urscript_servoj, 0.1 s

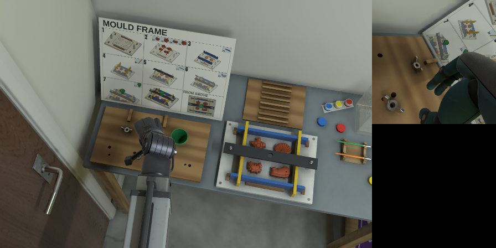R joints -6 79 25 21 -47 -37, 629 128 62, 1 0 -100, 84 55 0, 30, tips 15 25 122, 23 70 123, 6 71 123, -9 32 79, -18 32 70. Torso joints 672. Base. Camera 165 -93 1318, 40 8 -92, 18 -98 -1
servoj([-0.1104, 1.3846, 0.025, 0.3741, -0.8228, -0.6469])
rq_move(172)
set_thumb([0.015, 0.025, 0.122])
set_index([0.023, 0.070, 0.123])
set_middle([0.006, 0.071, 0.123])
set_ring([-0.009, 0.032, 0.079])
set_little([-0.018, 0.032, 0.070])
set_torso([0.672])
set_base([0.000, 0.000, 0.0000])

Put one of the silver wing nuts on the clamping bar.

servoj([-0.1183, 1.3673, 0.014, 0.4526, -0.8582, -0.7854])
set_middle([0.006, 0.070, 0.123])
set_little([-0.018, 0.033, 0.070])
